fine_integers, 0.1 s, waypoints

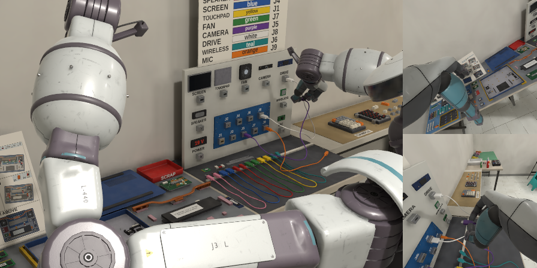R 898 -550 225, 56 0 -83, -12 -99 -8, 0, tips 24 42 133, 27 69 135, 9 55 79. L 608 460 483, 0 0 -100, -100 0 0, 119, tips 21 14 152, 30 -130 154, 6 -130 154. Base. Camera -397 959 887, 72 -58 -38, -63 -78 1
89771,-54991,22538,-29523,2109,-9109,0,2393,4240,13324,2723,6947,13519,886,5498,7925,60835,46043,48287,-22212,22205,3,11900,2148,1371,15188,2991,-12967,15357,581,-13018,15447,0,0,0

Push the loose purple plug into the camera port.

93785,-53923,24345,-29536,2068,-9140,12,2587,5463,12780,2942,5808,12926,888,5500,7916,60888,46069,48218,-22211,22209,-1,11900,2148,1371,15188,2991,-12967,15357,581,-13018,15447,2,-5,2
